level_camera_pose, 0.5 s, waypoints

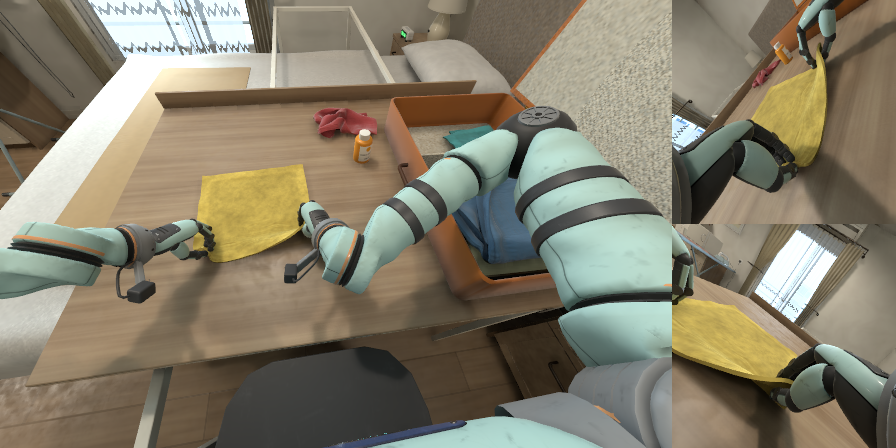R -56 406 259, -29 92 27, -23 -34 91, 1, tips 13 34 104, 18 47 106, 3 48 105. L -253 417 205, 7 100 5, -39 7 -92, 3, tips 14 -34 101, 18 -48 103, 3 -52 104. Base. Head -9 46. Camera 430, 2 83 55, 100 -3 0
R486601315471592527477466591001t500500500i500500500m500500500 L437604301507600505461507408003t500500500i500500500m500500500 B500500500 E500500

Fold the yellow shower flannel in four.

R486601315471592527477466591000t501513495i499489496m500495498 L437605302507600504461507408000t500491498i500508498m500505500
